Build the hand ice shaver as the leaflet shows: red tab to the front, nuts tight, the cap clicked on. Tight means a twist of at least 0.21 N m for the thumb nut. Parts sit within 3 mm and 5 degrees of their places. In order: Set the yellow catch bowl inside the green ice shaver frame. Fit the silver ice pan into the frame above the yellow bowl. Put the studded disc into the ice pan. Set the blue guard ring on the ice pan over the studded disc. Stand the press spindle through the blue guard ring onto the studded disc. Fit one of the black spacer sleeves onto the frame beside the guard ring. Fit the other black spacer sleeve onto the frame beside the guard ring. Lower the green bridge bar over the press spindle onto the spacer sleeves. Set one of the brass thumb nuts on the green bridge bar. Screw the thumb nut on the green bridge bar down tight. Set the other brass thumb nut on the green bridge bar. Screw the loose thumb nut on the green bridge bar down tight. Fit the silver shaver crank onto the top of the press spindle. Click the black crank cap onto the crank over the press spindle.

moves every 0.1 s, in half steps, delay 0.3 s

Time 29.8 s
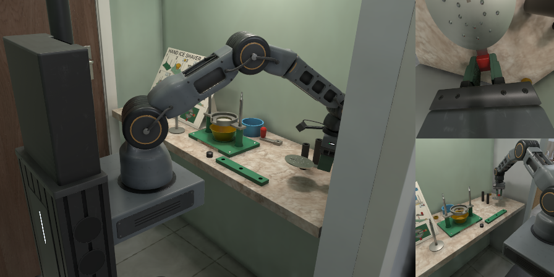C524 R591636504486599496532508594022e526546489

R462486510505464507500
R462488510505464507500
R462488510505464505500
R464488511505464505500
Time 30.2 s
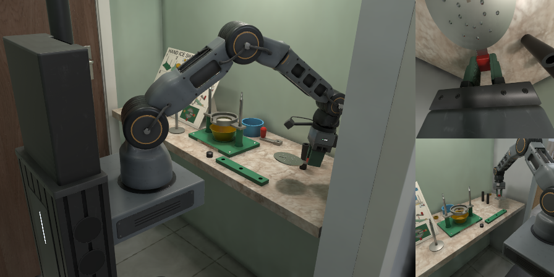C524 R583633507484599495505505600022e521540490

R464488511505462505500
R464490513505464505500
R464490513505464505500
R464490511505464505500
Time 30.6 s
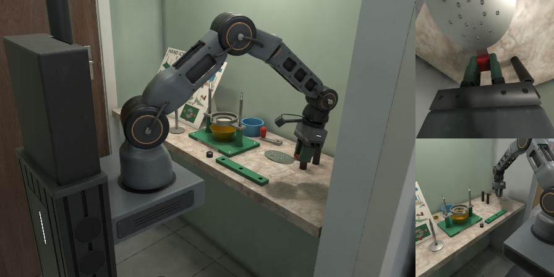C524 R575631508482598495481502598022e516535491

R464490511505464505500
R464490513506464503500
R466490513506464503500
R466490513505464505500
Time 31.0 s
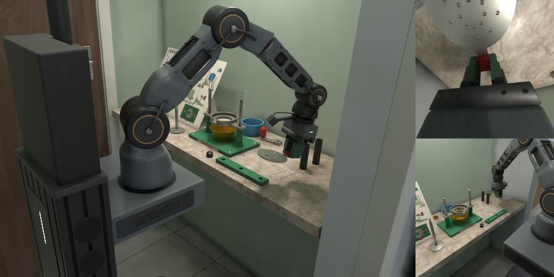C524 R568629511481598493454497589022e512530492

R466490511505464505500
R466492511505464505500
R466490513505464505500
R466492513506464503500
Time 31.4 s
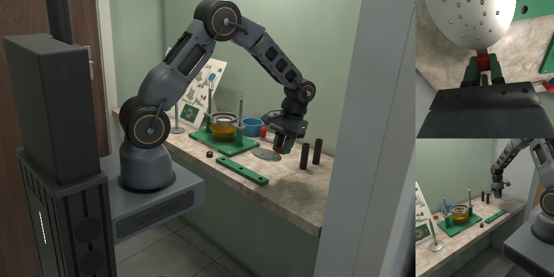C524 R559627514481598492429492570022e507527492

R468490513506464503500
R468492513505464505500
R468492513505464505500
R468492513506464503500
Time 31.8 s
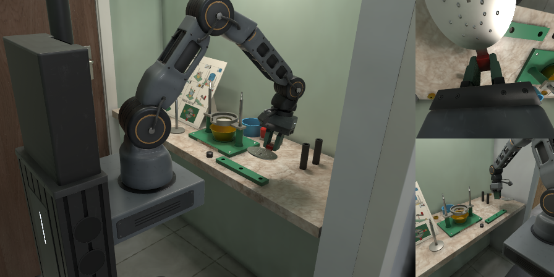C524 R552626516480598491415487551022e502524493

R468492513504464503500
R468492513504464503500
R470492513506464503500
R470492513506464503500
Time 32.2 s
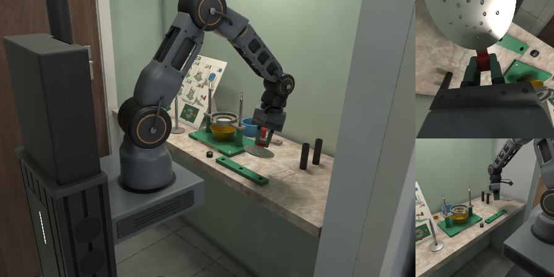C524 R545624519481598491405483525022e497521493

R470492513506464503500
R470494513506462503500
R470492513506462501500
R470492513504464501500
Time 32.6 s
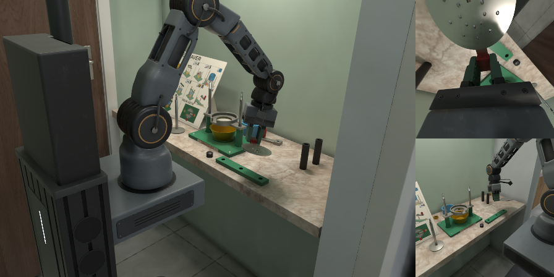C524 R538623522482598489402481494022e492519493

R471492516504464503500
R471494516506464503500
R472494514506464501500
R472494514504464501500
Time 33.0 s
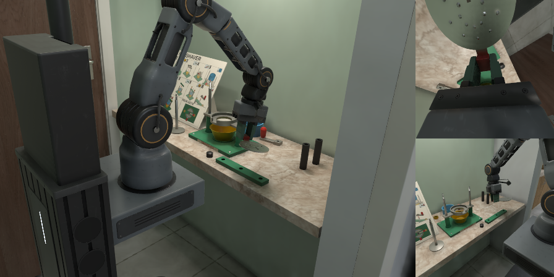C524 R532621525484598489407481469022e487517493

R471494516504464501500
R473494516506464503500
R474494514506464503500
R473494516504464501500
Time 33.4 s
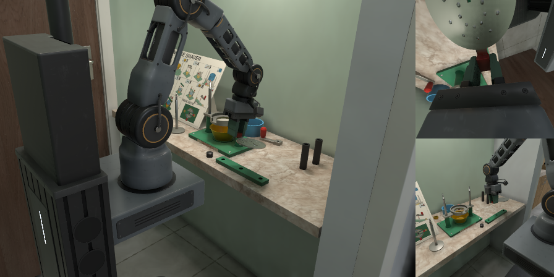C524 R525620528486598488421482441022e483516493

R473494516504464501500
R473494516504464501500
R475496516506464501500
R475494518506464501500
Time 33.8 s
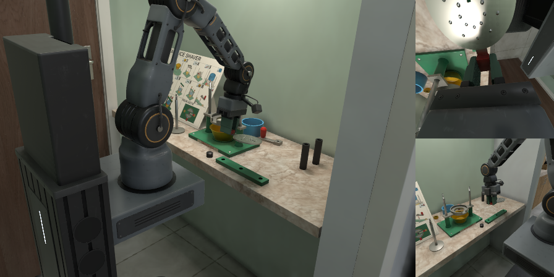C524 R519619532488599488441483421022e480514492

R475494518504464501500
R475496518504462501500
R477496519504462501500
R477494519504464501500
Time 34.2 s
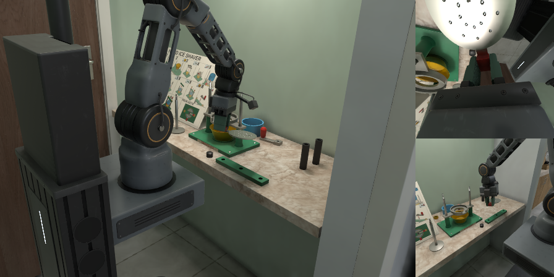C524 R513618536490599489465486407022e477514492

R477496521506464499500
R477496521506464499500
R479496521504464501500
R478496523504464501500
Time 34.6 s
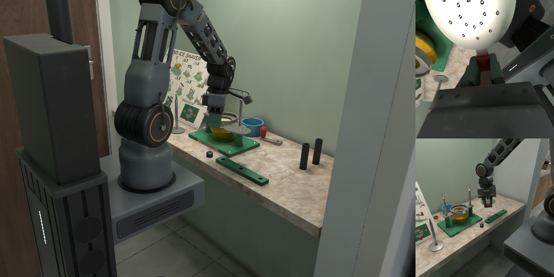C524 R508618540492599490493489401022e474513492

R478496527506464501500
R480496527506464499500
R481498531504464499500
R484500538504464499500
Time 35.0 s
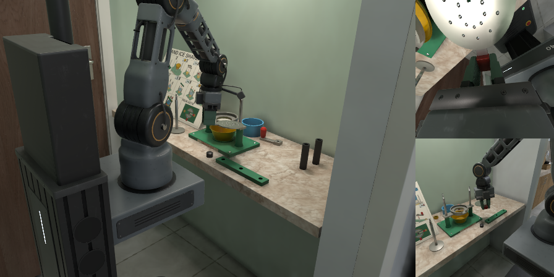C524 R503617544494599491517492402022e473513493

R491502547506464499500
R499504557506466499500
R517506563506474499500
R531510563507482497500
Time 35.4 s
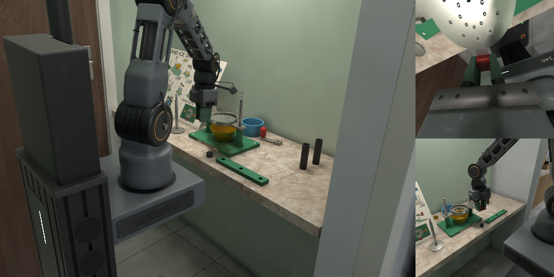C524 R498617551497600494546496411022e472514495

R531510551507490497500
R523506536
R513502518
hold
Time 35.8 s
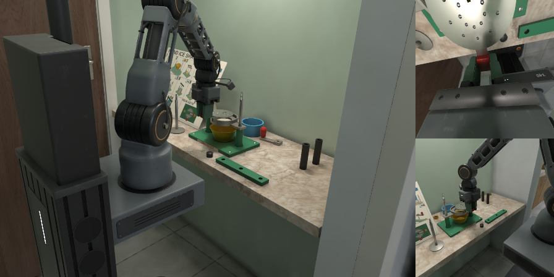C524 R501619564498600497563499423022e475517504

R500498500502500498500
hold
hold
R500510498
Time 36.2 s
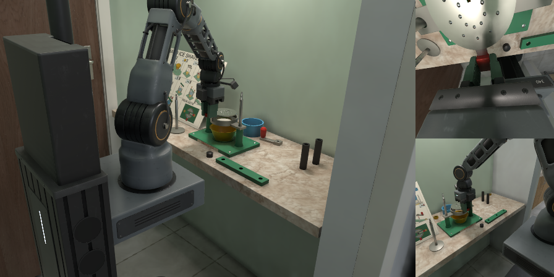C524 R504620569499600499565500424022e477520508

R500522498502498500500
R500526498
R500520500
R500516500
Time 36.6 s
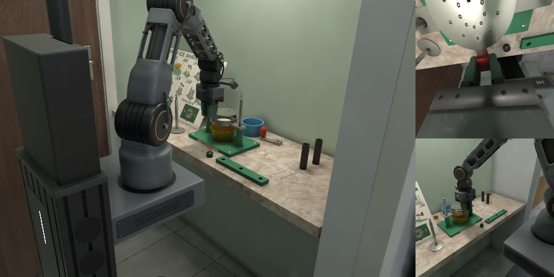C524 R504620569499600499565500424022e477520508

R500514500500500500516
R500508500
R500502500
hold
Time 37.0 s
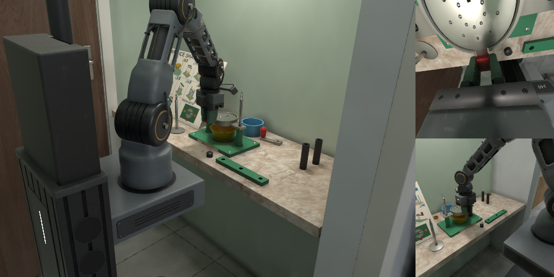C524 R504625569499600500565501424022e478521510

R500502500500500500500
hold
hold
hold
hold
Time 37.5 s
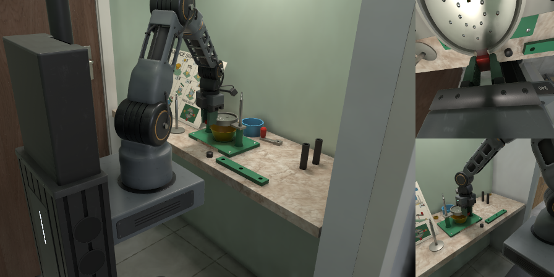C524 R504626569499600500565500424022e478521511

hold
hold
hold
R500480500
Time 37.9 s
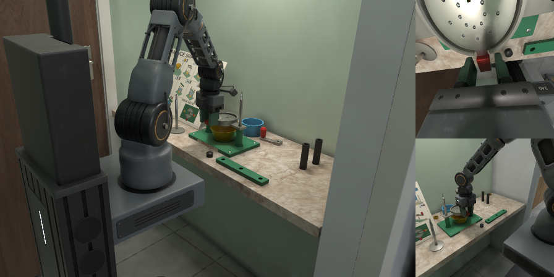C524 R504627569499600500565500424038e478521511

R500458500
R503440505505498495500
R506436511509496491500
R508446515512494488500
R511460518513494484490
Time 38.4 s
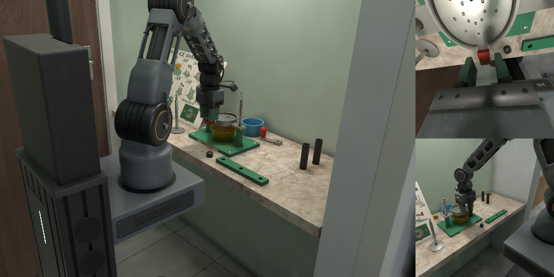C524 R504621569500600500565501424038e477520509

R517468523516490478500
R520470525518486474500
R520474525518482472500
R522478528518482472500
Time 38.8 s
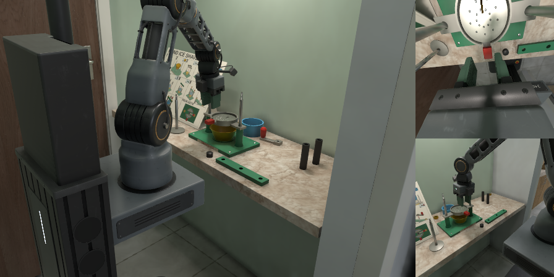C524 R506611572508599508568501427038e474516502

R522482528520482473500
R524484528520480475500
R524484530520478475500
R525486532520478477500
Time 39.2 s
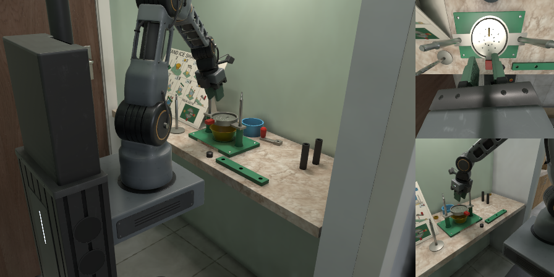C524 R511605579527593526577495437028e472515499

R527488535519476479500
R529490537519474481500
R529492537519472483500
R527494535519472485500
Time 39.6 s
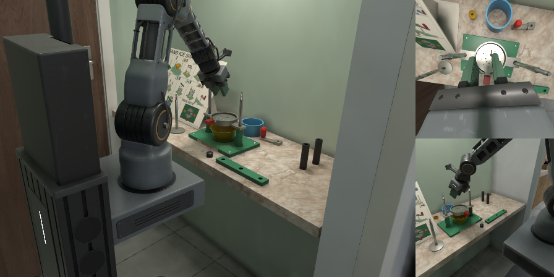C524 R515602585536583542585490448028e471514498

R524498528516476488500
R521498523511482492500
R519498523509482493500
R521500523509478495500
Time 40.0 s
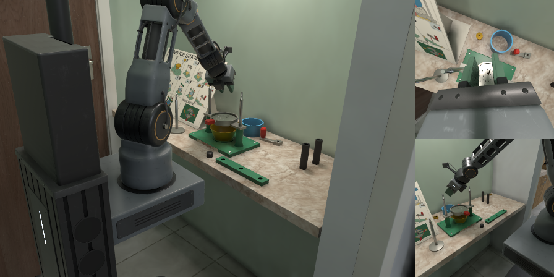C524 R521600593535571561592485464028e474516500

R524504528510472498500
R527508533510468498500
R527512533510464498500
R528516529509462497500
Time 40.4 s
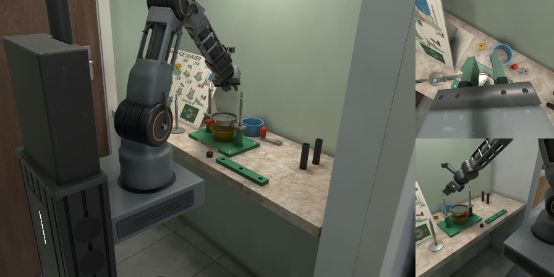C524 R526601599527563573596483480028e478518503

R525520524506462501500
R522526518502462502500
R517534507497464504500
R511538496495464505500
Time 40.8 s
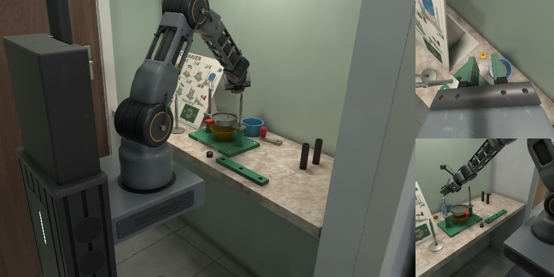C524 R531604606506558581598482505028e487523509

R506538489493464507500
R504538486491464507500
R506540487489464504500
R506542485487466504500
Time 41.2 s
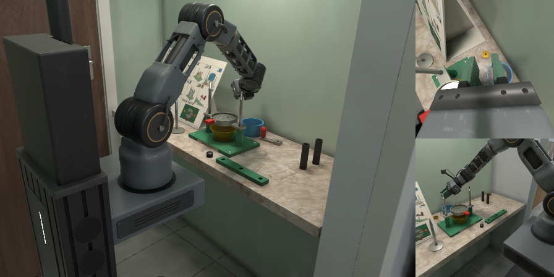C524 R534611606481560578594487533028e497531515

R509548483485470506500
R511552481483472505500
R510548485487482504500
R510536489493494503500
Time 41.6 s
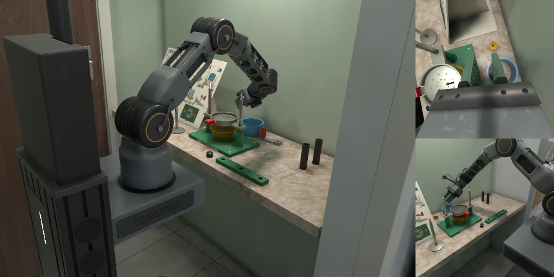C524 R535619603462564567584493554028e505541519

R505518495
R502506498498500500500
hold
hold
